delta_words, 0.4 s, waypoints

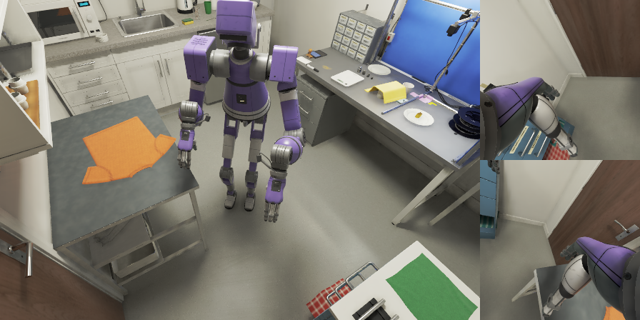R -224 835 759, 0 100 0, -19 0 -98, 96, tips 15 -12 123, 21 106 124, 4 106 125, -13 107 122. L 120 844 507, 0 100 0, 19 0 98, 96, tips 15 12 123, 21 -106 124, 4 -106 125, -13 -107 122. Base. Camera 973, 0 75 66, 100 0 0

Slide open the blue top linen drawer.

R away 1 tipaway 0 L right 0 tipaway 0 B505508515
